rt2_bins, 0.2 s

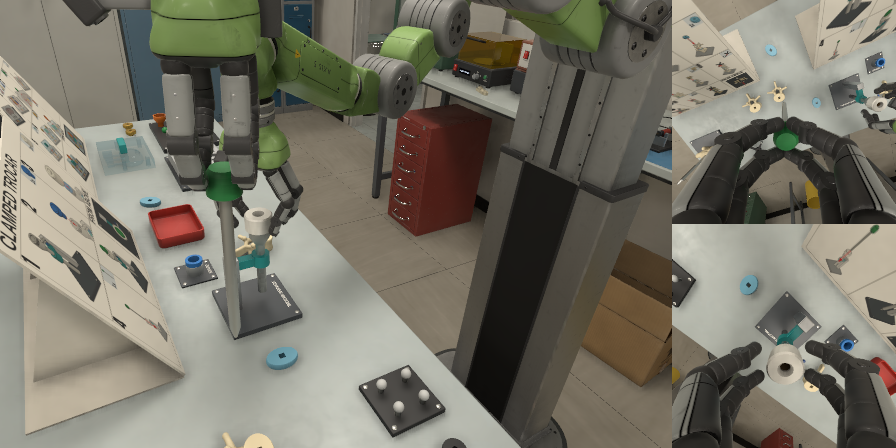R 561 -30 1030, 0 0 -100, 69 -72 0, 48, tips 18 -32 146, 18 32 147, -18 32 147, -18 -32 147. L 674 208 1227, 0 0 -100, -43 -90 0, 1, tips 19 10 145, 18 -7 145, -18 -5 145, -18 6 146. Base. Camera 770 550 1389, -44 -74 -52, -87 49 4

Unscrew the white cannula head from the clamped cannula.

0 128 127 127 127 127 126 158 128 128 128 128 128 128 128 128 128 128 128 128 128 128 128 128 128 128 255 128 128 128 128 128 128 128 128 128 128 128 128 128 128 128
